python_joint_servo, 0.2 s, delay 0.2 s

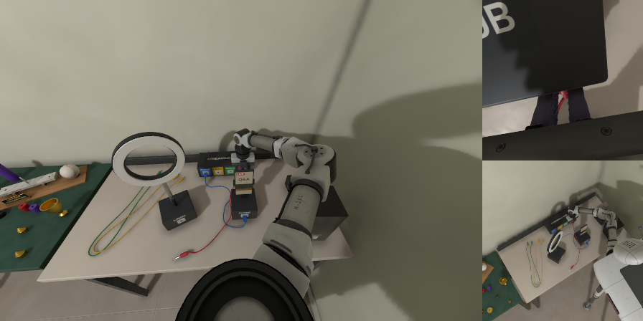R joints 35 94 -111 79 100 -73 36, 817 18 42, -5 -1 -100, 10 -99 1, 13. Torso joints 668. Base. Camera 251 3 684, 72 3 -70, 4 -100 0
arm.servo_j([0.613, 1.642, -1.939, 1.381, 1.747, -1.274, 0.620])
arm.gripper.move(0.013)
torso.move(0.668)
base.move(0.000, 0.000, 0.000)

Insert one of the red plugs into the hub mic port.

arm.servo_j([0.606, 1.641, -1.933, 1.365, 1.743, -1.266, 0.617])
arm.gripper.move(0.000)
